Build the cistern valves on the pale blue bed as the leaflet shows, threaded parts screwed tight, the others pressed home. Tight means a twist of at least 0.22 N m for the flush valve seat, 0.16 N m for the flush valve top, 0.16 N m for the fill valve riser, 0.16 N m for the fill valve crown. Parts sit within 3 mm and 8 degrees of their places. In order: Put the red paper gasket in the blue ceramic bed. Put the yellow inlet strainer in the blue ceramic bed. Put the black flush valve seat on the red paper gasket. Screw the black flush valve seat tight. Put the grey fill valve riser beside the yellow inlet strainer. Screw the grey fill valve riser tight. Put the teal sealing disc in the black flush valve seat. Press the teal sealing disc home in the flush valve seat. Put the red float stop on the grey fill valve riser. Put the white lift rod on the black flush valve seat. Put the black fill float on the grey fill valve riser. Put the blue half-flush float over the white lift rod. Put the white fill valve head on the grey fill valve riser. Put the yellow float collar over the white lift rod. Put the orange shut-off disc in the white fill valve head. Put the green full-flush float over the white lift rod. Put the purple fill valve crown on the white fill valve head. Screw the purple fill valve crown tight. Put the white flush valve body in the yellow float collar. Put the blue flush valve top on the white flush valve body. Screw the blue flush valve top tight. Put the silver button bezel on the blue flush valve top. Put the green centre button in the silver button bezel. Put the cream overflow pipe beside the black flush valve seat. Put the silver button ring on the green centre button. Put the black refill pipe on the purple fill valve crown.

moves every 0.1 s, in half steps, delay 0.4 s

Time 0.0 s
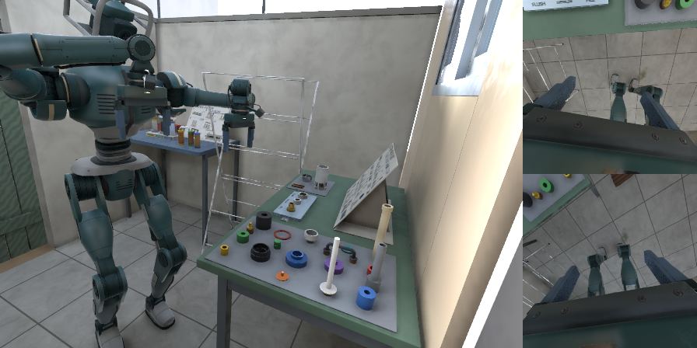C518 R425541429501600500434500425110e361498390 L482562497500600501434501425110e479523570

hold
B503500502
B512499506
B524498513
B536498520
B547497526
B556497530
B562497533
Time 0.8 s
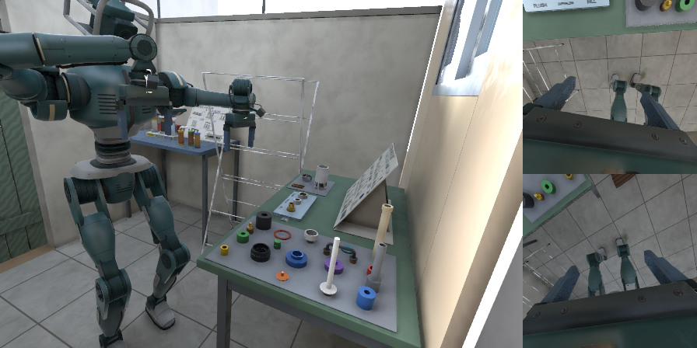C518 R427540428501600499435500424110e363498389 L484561496501600500435501424110e480523569

B566497536
B568497537
B567497537
B565497536
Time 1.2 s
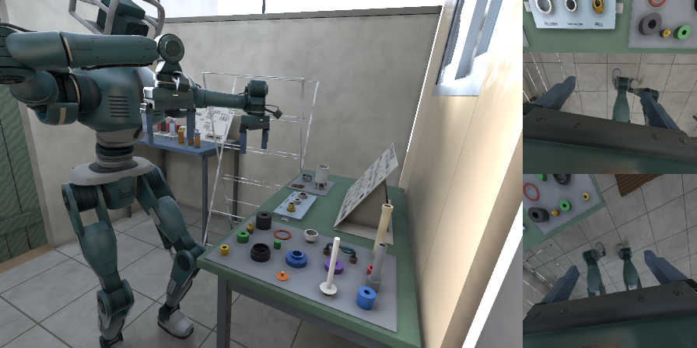C518 R448541419501600500441500420110e385498377 L499562492500600501441501419110e488523565

B560497533
B553497529
B543497524
B533498518
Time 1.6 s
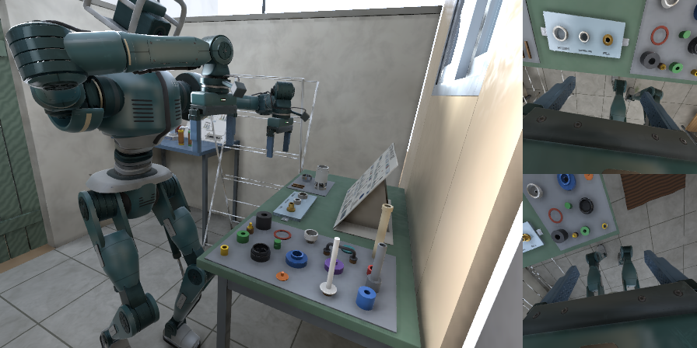C518 R479541410501600500450500414110e419498362 L522562488500600501450501413110e503523559

B522498512
hold
hold
hold
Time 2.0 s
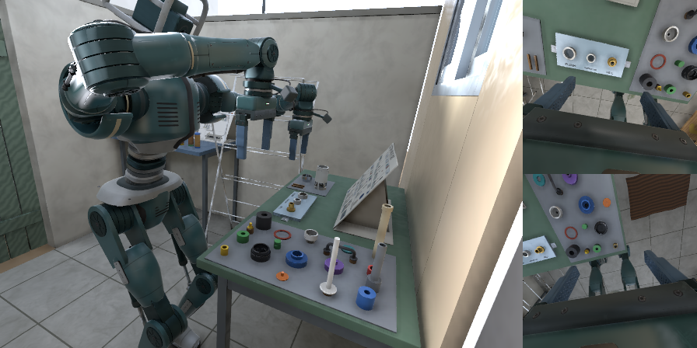C518 R502541406500600500457500410110e449498352 L538562486500600501457501410110e514523556

hold
hold
hold
hold
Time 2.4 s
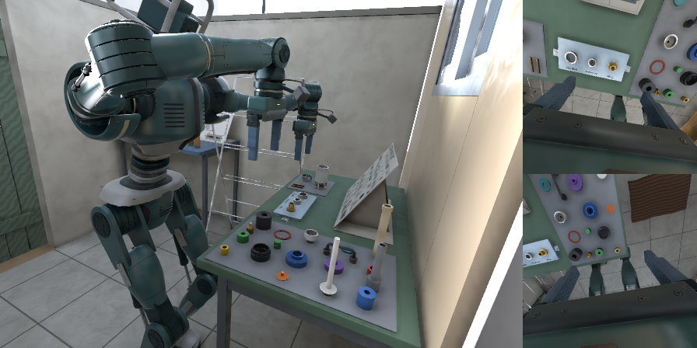C518 R505541405501600500458500409110e456498350 L541562486500600501458501409110e517523555

hold
R498502500502502500500
R492508500505504505500
R484514501510508510500
R473522501515514515500
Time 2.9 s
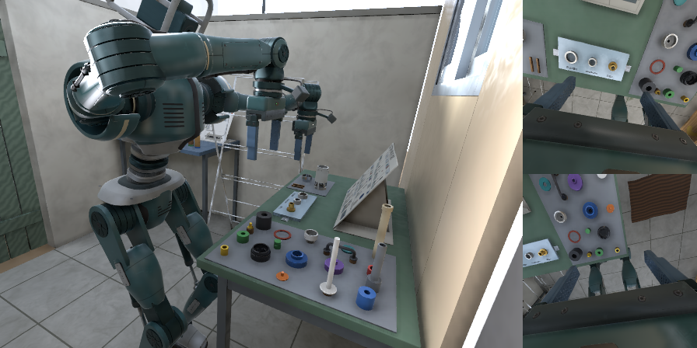C518 R505541405501600500458500409110e456498350 L541562486500600501458501409110e517523555

R461528500522520521500
R451534502527524528500
R442534502529528535500
R436534505534534542500
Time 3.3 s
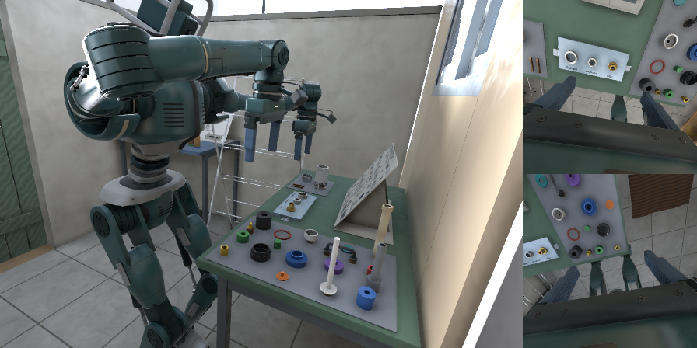C518 R504542405497600504455502411110e455499349 L541562486500600501458501409110e517523555

R427530507537540549500e454566466
R421522508537544555500e442574465
R419512507538546561500
R419502507540548570500
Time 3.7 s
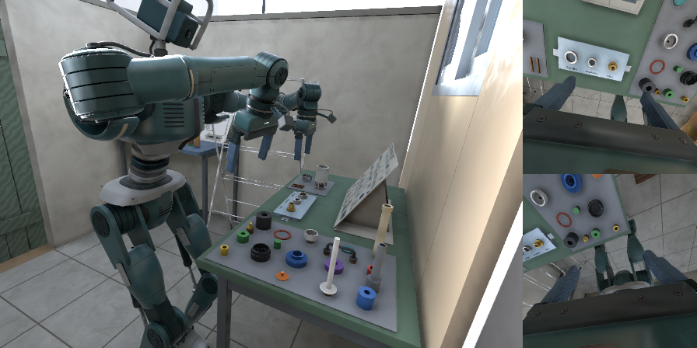C518 R494549405481595523440507420110e450507343 L541562486500600501458501409110e517523555

R422490504541550576500e409560475
R429480499540550582500e400552479
R437472491539550588500e393540486
R448464483540548592500e388524491
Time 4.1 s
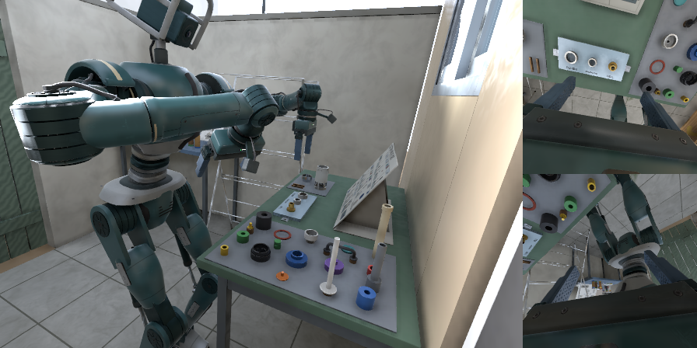C518 R478554407460573556417498444110e437521335 L541562486500600501458501409110e517523555

R460458475541546597500e384514498
R471456465543544599500e387498505
R483460454542540601500e388480509
R494466443542538601500
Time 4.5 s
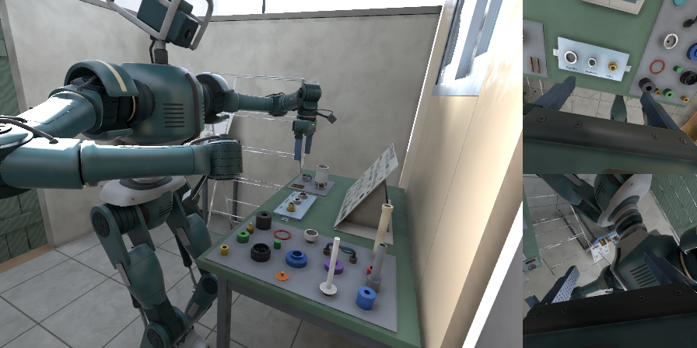C518 R463550407458526587414459471110e417532330 L541562486500600501458501409110e517523555

R501472435544536599500
R507480428545534595500
R510490424546532591500
R513500421547532586500e454418523
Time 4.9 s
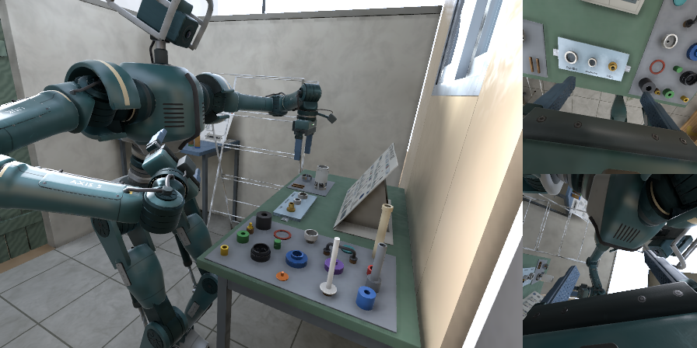C518 R456542400489477597452416475110e393531331 L541562486500600501458501409110e517523555

R513508421546532581500e471410520
R510516422545530577500e488410520
R506522424544530571500e495414522
R503524429542528562500e508420518
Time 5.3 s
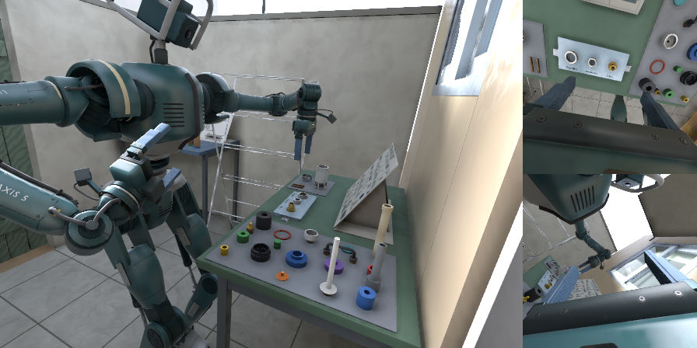C518 R457537385537456582506413451110e375518335 L541562486500600501458501409110e517523555

R501528435537528555500e517426516
R500528441532526550500e523434515
R497528448530524543500e528440514
R493524456525522536500e528448512
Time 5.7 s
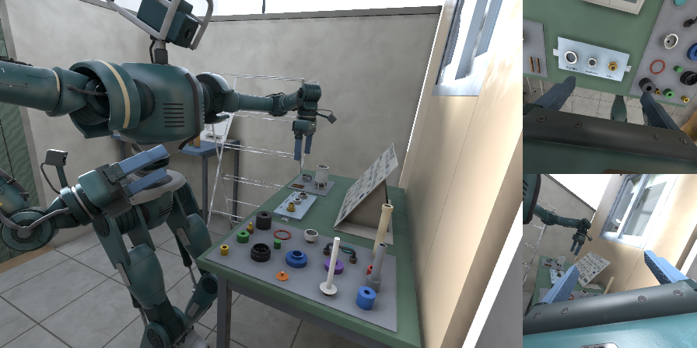C518 R459540369576466556532446423110e372500339 L541562486500600501458501409110e517523555

R494522462520520531500e528458512
R494518470517516524500e525466509
R495516476514512519500e521476506
R495510483509510514500e515482505
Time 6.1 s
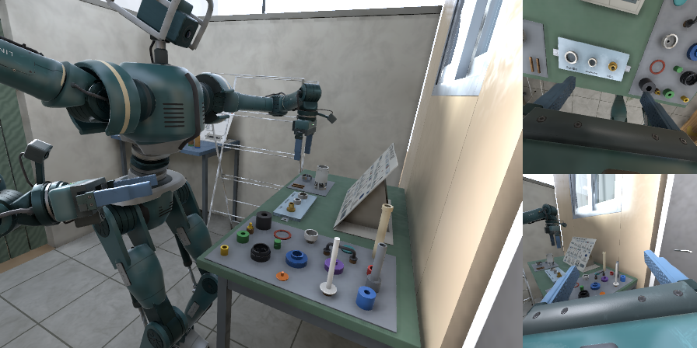C518 R459546356593486533530480407110e376485343 L541562486500600501458501409110e517523555

R498506491505506507500e510490502
hold
hold
hold
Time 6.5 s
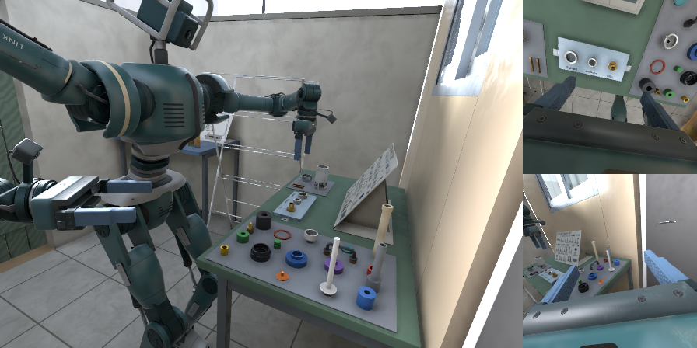C518 R458550350598501521521497402110e381478344 L541562486500600501458501409110e517523555

hold
L497500495498500502500
L493498486493498503500
L487498475491496506500
L481496465486496509500e503494496
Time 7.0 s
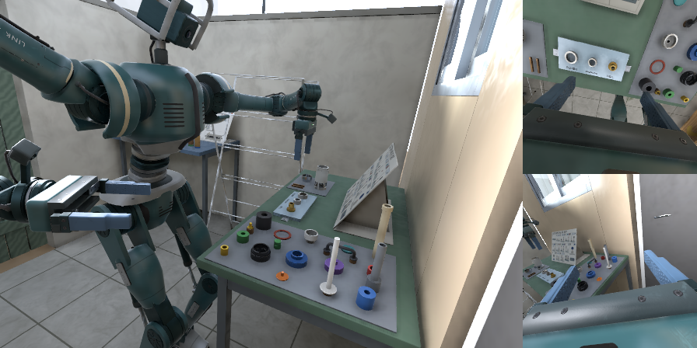C518 R457551349598503518518500402110e383477345 L541562486500600501458501409110e517523555

L477492456481494514500e503492496
L470486449478490518500e506492493
L464482439475488521500e508492489
L460474430472486525500e509492488
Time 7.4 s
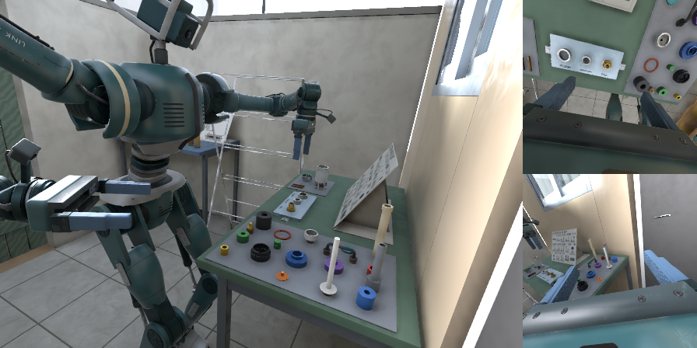C518 R457551349598503518518500402110e383477345 L539561483497600496460495408110e517523555

L454466425469484530500e509490488
L449456420466480536500e506490489
L446446415467476542500e509488488
L445432413467474548500e509486488
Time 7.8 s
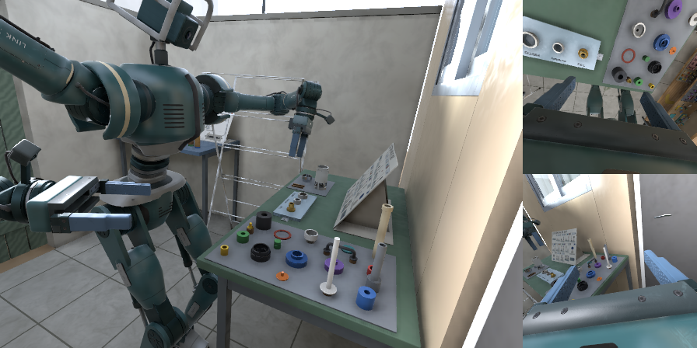C518 R457551349598503518518500402110e383477345 L533558471485597479469475408110e519521553

Re498502500 L447420411468472553500e509486486
Re498500502 L453406412469468559500e509484486
L460396416471464568500e508484483
L472384419474462574500e508480483
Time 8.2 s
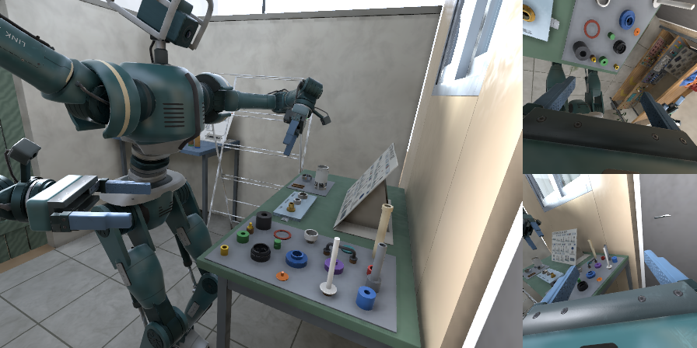C518 R457551349598503518518500402110e383477345 L522549454467582454493449414110e520519551

L486378421477462579500e508476481
L503378427482460584500e508478479
L523382431487458591500e506476483
L540388437490458596500e506476481
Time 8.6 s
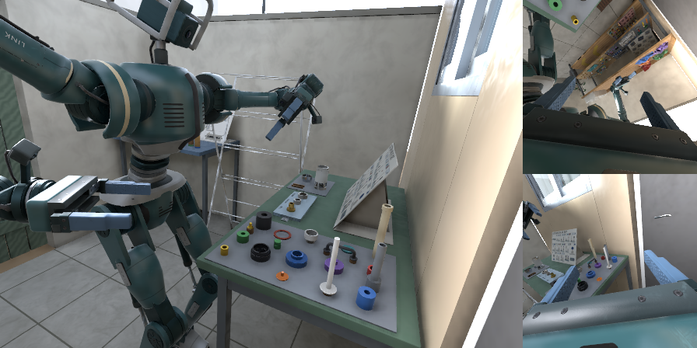C518 R457551349598503518518500402110e382477345 L513529436452551429538439431110e522516547

L557400443495458599500e506476481
L572414448499456600500e504470480
L585438455501456602500e502470480
L594460461504456605500
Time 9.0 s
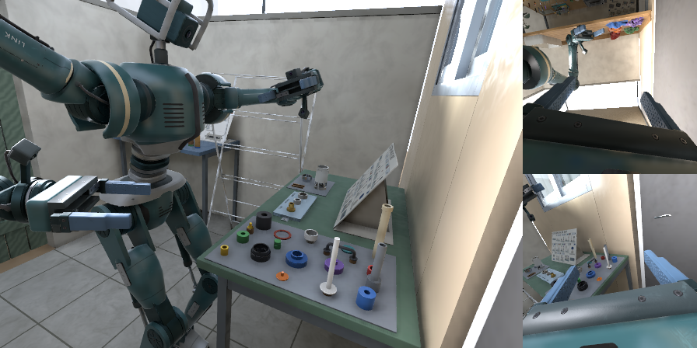C518 R457551349598503518518500402110e382477345 L515504420457512411585471455110e524510543

L598484470508454606500
L597508477510454606500
L589530486511454604500e500472480
L580550497513452605500e501476478
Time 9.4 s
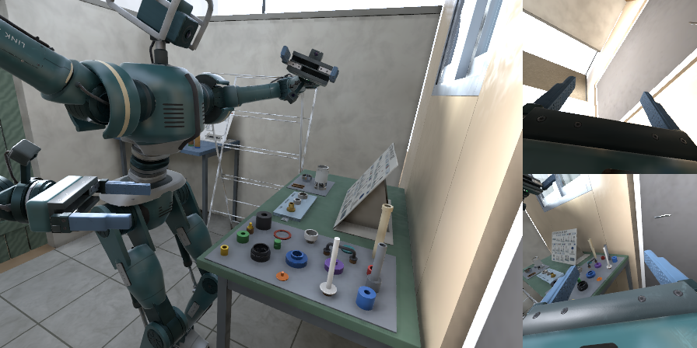C518 R457551349598503518518500402110e382477345 L530488410487489401591538484110e525504538

L564568505515450603500e498472479
L548578516516448599500e494466478
L530582525517448595500e492464478
L511584533517448592500e492466478
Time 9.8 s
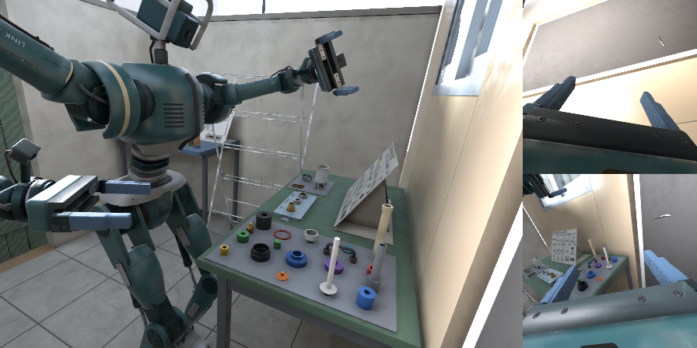C518 R457551349598503518518500402110e382477345 L550490406526501403540591511110e525497534

L494582540518446588500e492468478
L478578544520446582500e492470478
L465570548523446574500e490470478
L454562552525448567500e490470478
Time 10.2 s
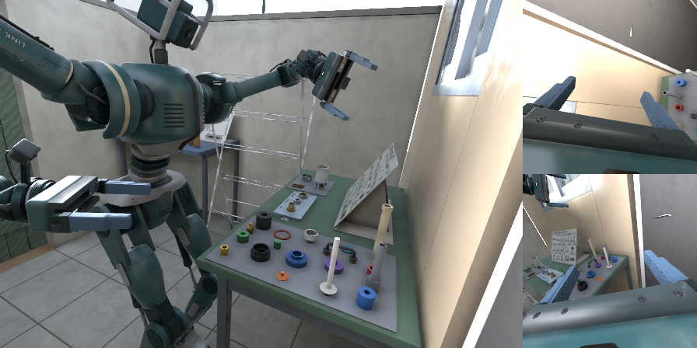C518 R457551349598503518518500402110e382477345 L558506410546537420464591521110e524491529

L448550552526450561500e490472479
L444540554525452554500e490474481
L442530551527456549500e489478483
L443522549526460542500e491480484
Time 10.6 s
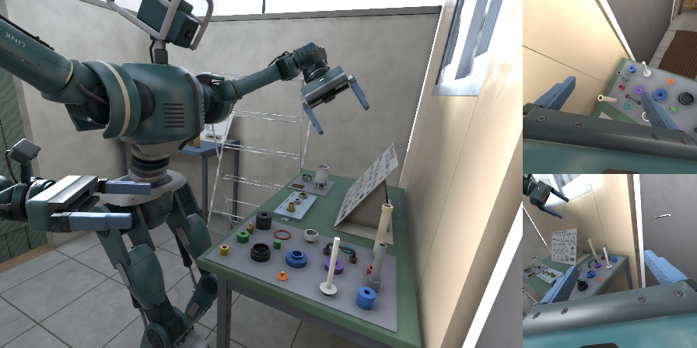C518 R457551349598503518518500402110e382477345 L553522420542573445415553506110e522484525

L445514546525464536500e493482486
L449508540524468530500e493484486
L456504536521472525500e492486488
L461500531520476521500e494488491
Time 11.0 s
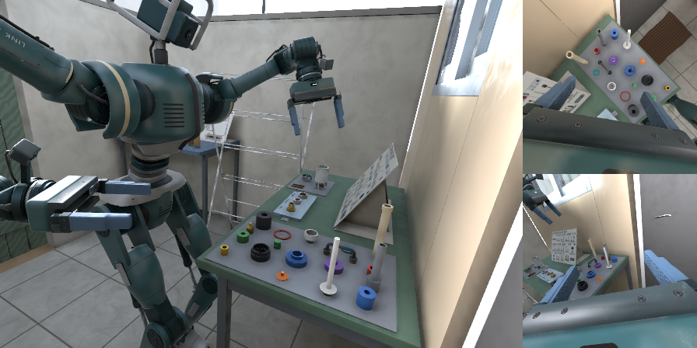C518 R457551349598503518518500402110e382477345 L541530431524593472404519480110e520479522

L468498526517482518500e496490491
L475496519514486513500
L483498515509490508500
L488498508505496505500
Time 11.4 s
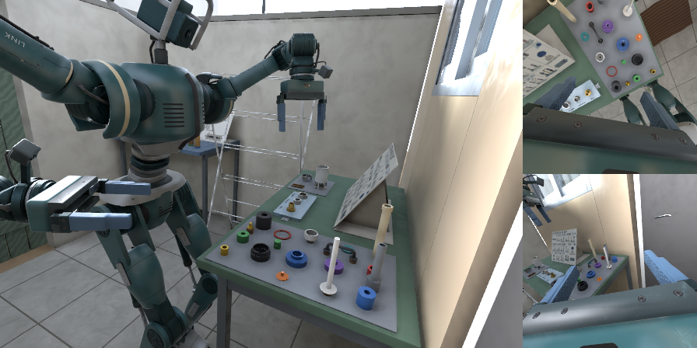C518 R457551349598503518518500402110e382477345 L531531439509599491408504460110e519476519

L495500503
hold
hold
hold
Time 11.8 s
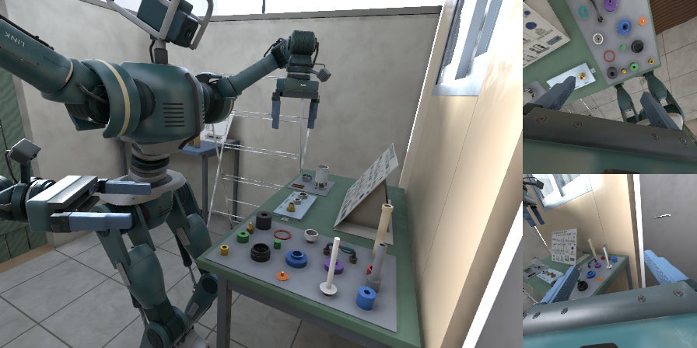C518 R457551349598503518518500402110e382477345 L526530443501600499412500452110e518474518

L500524500
L500552500500498500468
L500578500
L500594500e518530494
L500602500e518532492
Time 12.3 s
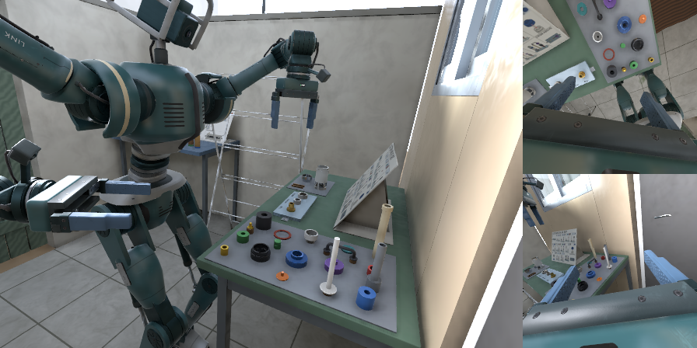C518 R457551349598503518518500402110e382477345 L526530443500600500412500452110e518474518

L500604500e519534488
L500604500e520538484
L500602500e520542482
L500602500e519542479
